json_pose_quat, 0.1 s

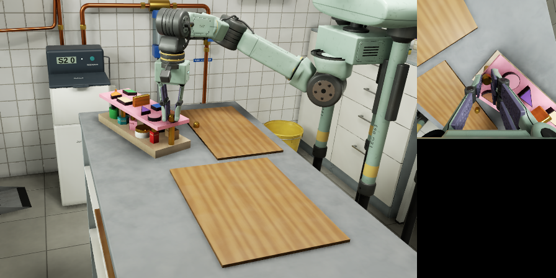R 745 34 118, 0 0 -100, 87 -49 0, 18. Base. Camera 1038 1103 545, -32 -85 -41, -94 33 5
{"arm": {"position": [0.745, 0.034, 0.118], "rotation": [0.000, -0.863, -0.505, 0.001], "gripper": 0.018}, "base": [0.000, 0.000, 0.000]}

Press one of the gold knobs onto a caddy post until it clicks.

{"arm": {"position": [0.745, 0.034, 0.116], "gripper": 0.000}}
